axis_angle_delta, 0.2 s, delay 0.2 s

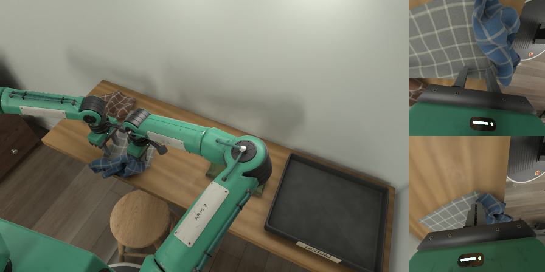R 537 -12 63, 2 13 -99, -100 10 0, 2. L 544 123 49, 0 -4 -100, -99 14 0, 41. Base. Camera 85 -393 927, 57 18 -80, 31 -95 0

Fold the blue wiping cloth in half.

right rotation: -0.27 -0.27 0.92 0.1; gripper: 0.0
left position: 0.0 0.0 -0.2; rotation: 0.35 -0.93 -0.13 0.4; gripper: 4.3
base: 0.0 0.0 0.0
